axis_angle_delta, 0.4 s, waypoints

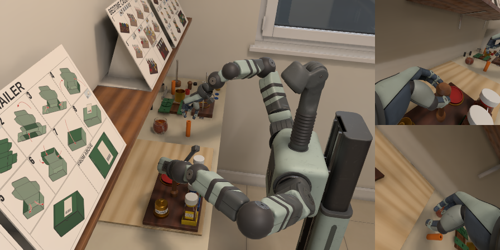R 462 -263 181, 0 0 -100, 99 -12 0, 14, tips 13 21 104, 13 58 105, 5 37 62, -8 34 55. L 470 77 164, -23 -73 -65, -96 29 0, 28, tips 13 -17 105, 20 -58 105, 5 -57 105, -8 -36 47. Base. Camera 320 1165 977, 9 -86 -51, -99 -14 6

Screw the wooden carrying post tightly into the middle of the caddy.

right position: 0.0 -0.1 0.0; rotation: 0.97 0.25 -0.05 0.1; thumb: 0.0 0.0 0.0; index: 0.0 -0.1 0.0; middle: 0.0 -0.1 0.0; ring: 0.0 0.0 0.0
left position: 0.2 -0.3 -0.2; rotation: -0.01 -0.01 -1.00 30.0; gripper: 1.2; thumb: 0.1 -1.9 -0.5; index: -0.1 0.9 -0.3; middle: 0.0 0.7 -0.2; ring: 0.0 0.0 0.0
base: 0.0 0.0 0.0
